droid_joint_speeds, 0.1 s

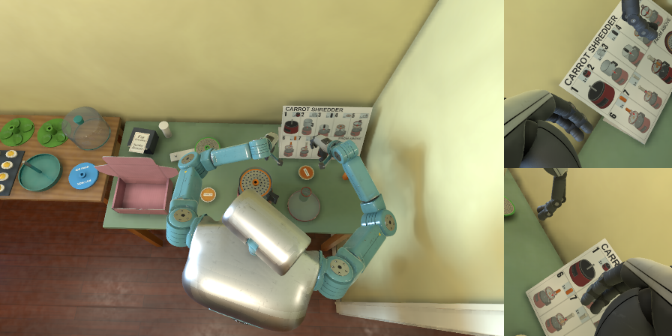R joints 62 32 -50 96 59 -76 9, 536 -118 305, 1 0 -100, 76 65 1, 50, tips 15 14 124, 21 79 125, 4 80 125. L joints 60 22 -57 110 30 -100 57, 491 76 295, 0 1 -100, -100 7 0, 66, tips 15 -6 124, 21 -87 125, 4 -87 125. Torso joints 439. Base. Camera -98 -29 1468, 38 12 -92, 31 -95 0

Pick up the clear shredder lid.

[-0.01, 0.01, 0.00, 0.00, 0.00, 0.01, 0.00, 0.48, 0.000, 0.000, 0.000, 0.000, 0.000, 0.000, 0.000, 0.000, 0.000, -0.13, -0.51, -0.36, -0.30, -0.40, 0.04, 0.23, 0.32, 0.000, 0.000, 0.000, 0.000, 0.000, 0.000, 0.000, 0.000, 0.000, 0.002, 0.000, 0.000, 0.00]
